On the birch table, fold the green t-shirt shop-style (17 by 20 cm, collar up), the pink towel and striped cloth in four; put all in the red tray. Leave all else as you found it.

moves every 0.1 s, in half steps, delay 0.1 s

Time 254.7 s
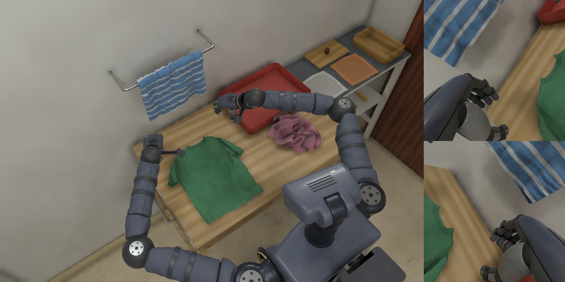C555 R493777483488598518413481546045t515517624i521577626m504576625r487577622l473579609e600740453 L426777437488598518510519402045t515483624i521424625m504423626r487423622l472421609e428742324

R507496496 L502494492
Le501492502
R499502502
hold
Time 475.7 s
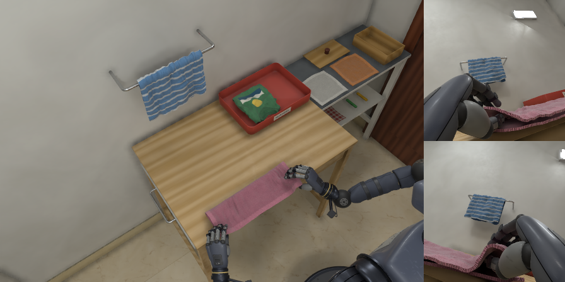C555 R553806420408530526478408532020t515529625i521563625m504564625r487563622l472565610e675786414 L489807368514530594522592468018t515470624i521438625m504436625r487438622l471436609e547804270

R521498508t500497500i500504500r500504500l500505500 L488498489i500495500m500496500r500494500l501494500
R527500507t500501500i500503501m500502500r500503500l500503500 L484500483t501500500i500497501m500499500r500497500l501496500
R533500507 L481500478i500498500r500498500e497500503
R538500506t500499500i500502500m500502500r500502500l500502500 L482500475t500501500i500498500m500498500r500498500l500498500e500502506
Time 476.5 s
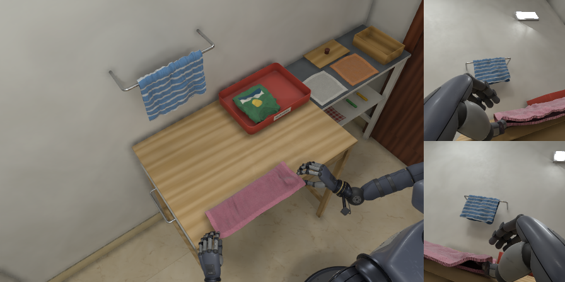C555 R568805422408531526478408532031t515524624i521570626m504570626r487570622l473572610e689781415 L482807358514530594522592468031t515476624i521430625m504430626r487430622l472428609e545803269

R550494505 L501496459i500498500r500498500
R544492505 L503496464
R524496502
L501500496
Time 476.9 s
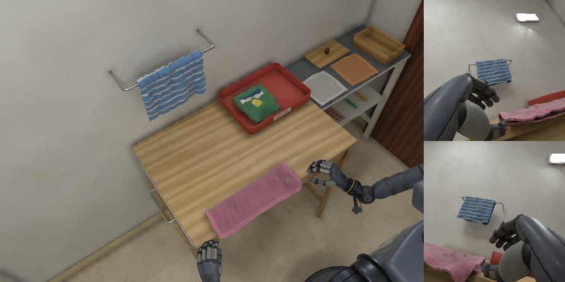C555 R577804423408530526478408532035t515522624i521572625m504571626r487573622l472574610e696777414 L482807351514530594522592468035t515478624i521428625m504428626r487428622l472426609e547802265

hold
R499500502 L500500500
Rt500498500i500502500m500502500r500502500l500502500
R502502499
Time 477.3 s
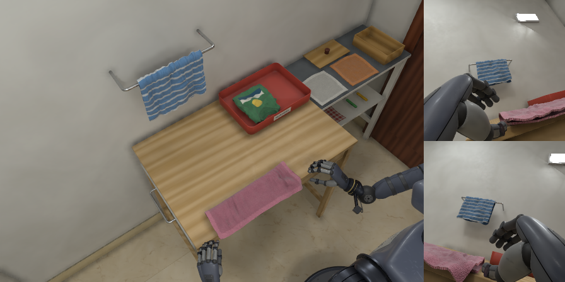C555 R577804423408530526478408532036t515521624i521573625m504572626r487573622l472575610e696777414 L482807351514530594522592468035t515478624i521428625m504428626r487428622l472426609e547802265

R505508495m500502500
R506512493t501497500i500503500m500503500r500503500l500503500
R508514492t501498500i500501500r500502500l500502500
R508516492t500495500i500504500m500505500r500504500l500504500
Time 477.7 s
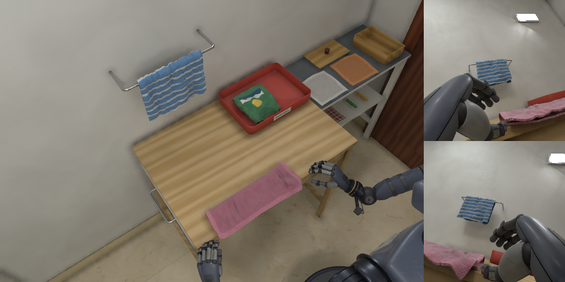C555 R578807421408530526478408532042t515518624i521576625m504576626r487576622l472578610e696778414 L482807351514530594522592468035t515478624i521428625m504428626r487428622l472426609e547802265

R506518491t500498500i500501500m500502500r500502500l500502500
R502520492t500495500i500505500m500504500r500505500l500505500
R496524491t500498500i500502500m500501500r500502500l500502500
R491524487t500496500i500504500m500504500r500504500l500504499
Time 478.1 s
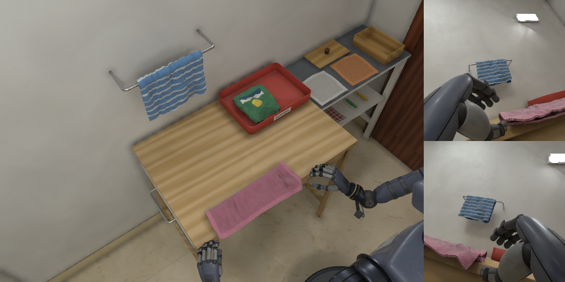C555 R578812419408530526478408532050t515514624i521579625m504579626r487580622l472582610e695780412 L482807351514530594522592468035t515478624i521428625m504428626r487428622l472426609e547802265

R488522484
R481516485l500502500
R476508488
R471502490
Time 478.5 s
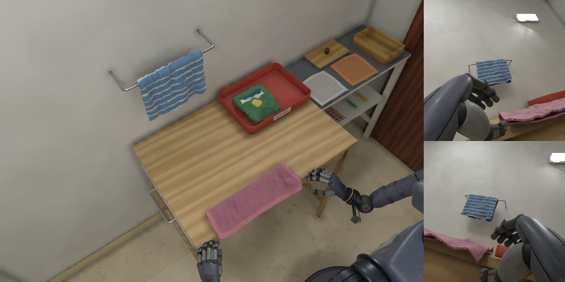C555 R574814417408530526478408532055t515512624i521581625m504582626r487582622l472585609e691784411 L482807351514530594522592468035t515478624i521428625m504428626r487428622l472426609e547802265

R469500492
R470498494
R476498496m500499500r500499500l500499500
R480498497
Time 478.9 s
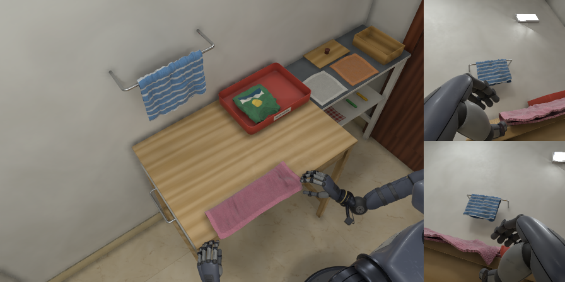C555 R568814415408530526478408532055t515512624i521581625m504582626r487582622l473584609e687786410 L482807351514530594522592468035t515478624i521428625m504428626r487428622l472426609e547802265

R482498497t500501500i500499500
R486498498
R490498499
R492498500
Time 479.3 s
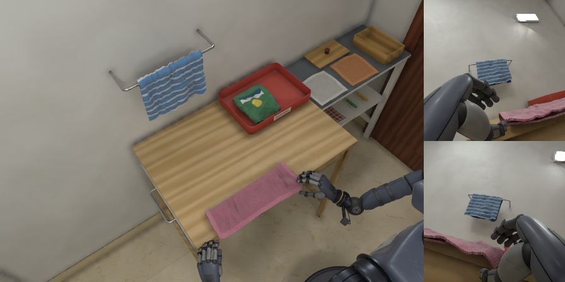C555 R565814415408530526478408532053t515513624i521581625m504581626r487582622l473584609e684787410 L482807351514530594522592468035t515478624i521428625m504428626r487428622l472426609e547802265

hold
R500500500
Re498494506
hold
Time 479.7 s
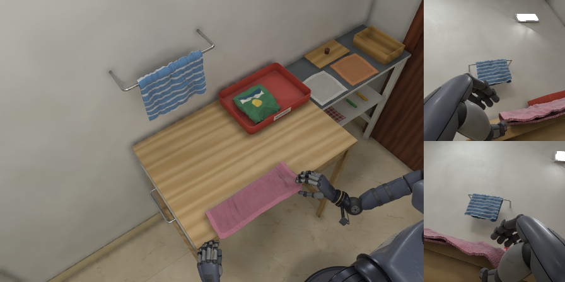C555 R565814415408530526478408532053t515513624i521581625m504581626r487582622l473584609e684787410 L482807351514530594522592468035t515478624i521428625m504428626r487428622l472426609e547802265

hold
R500498500t500502500i500498500m500497500r500497500l500499500
Rt500506500i500497500m500498500r500494500l500494500
R499496502t501520497i500490499m500494499
